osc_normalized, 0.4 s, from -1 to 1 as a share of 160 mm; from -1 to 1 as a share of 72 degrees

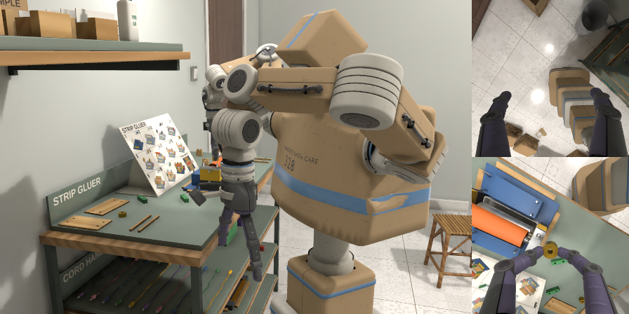R 112 -578 975, 0 0 -100, 29 96 0, 19, tips 0 -18 145, 0 17 145. L 391 220 995, 0 0 -100, 0 -100 0, 126, tips 0 75 146, 0 -74 147. Base. Camera 689 853 1354, -41 -88 -24, -91 42 -1

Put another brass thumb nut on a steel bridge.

[-0.024, -0.029, 0.012, 0.004, -0.002, 0.439, 0.94, 0.000, 0.000, 0.000, 0.000, 0.000, 0.000, 0.000, 0.000, 0.000, 0.000, 0.000, 0.000, -1.00, 0.000, 0.000, 0.000, 0.000, 0.000, 0.000, 0.000, 0.000, 0.000]
